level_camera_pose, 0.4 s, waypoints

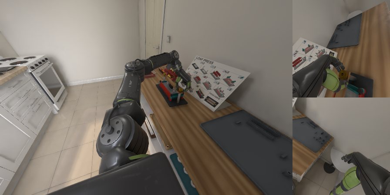R 339 131 -272, 0 100 0, 94 0 33, 96, tips 15 -12 123, 21 106 124, 4 106 125, -12 107 122, -28 104 102. L 242 366 573, -2 100 0, -86 -2 51, 31, tips 16 -23 125, 24 -69 125, 6 -68 125, -10 -42 56, -22 -41 51. Base. Head 71 37. Camera 496, 0 61 80, 100 0 0
R585533182500600500594500533096t500500500i500500500m500500500r500500500l500500500 L560591393498600500414498551031t500500500i500500500m500500500r500500500l500500500 B500500500 E500500

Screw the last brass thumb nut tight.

R584533182500600500594500533096 L560591393499600501401499487037t499502500i500496500m500496500r500502505l500502504
